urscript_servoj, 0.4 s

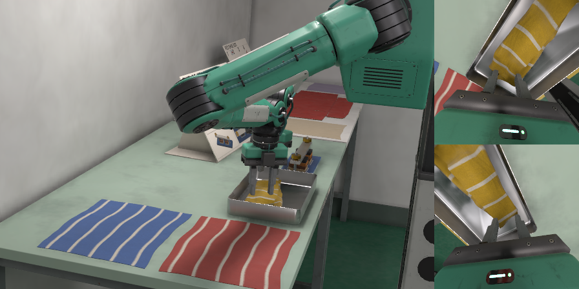R joints 49 47 -96 128 -135 81 17, 331 -168 61, 1 0 -100, 94 -35 1, 38. L joints 61 20 -109 119 -128 80 -137, 316 15 59, 0 -1 -100, -89 -45 1, 38. Torso joints 772. Base. Camera 57 1608 614, 23 -94 -26, -97 -25 6
servoj([0.8603, 0.8177, -1.6689, 2.2314, -2.3546, 1.4133, 0.2906]) # right
rq_move(168) # right
servoj([1.0719, 0.3480, -1.9019, 2.0715, -2.2336, 1.3931, -2.3858]) # left
rq_move(166) # left
set_torso([0.772])
set_base([0.000, 0.000, 0.0000])

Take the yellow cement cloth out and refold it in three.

servoj([0.9208, 0.8082, -1.7459, 2.2331, -2.3458, 1.3815, 0.0438]) # right
servoj([1.1132, 0.3220, -1.9557, 2.0714, -2.2185, 1.3552, -2.5864]) # left
rq_move(173) # left
set_base([0.000, 0.000, 0.0001])
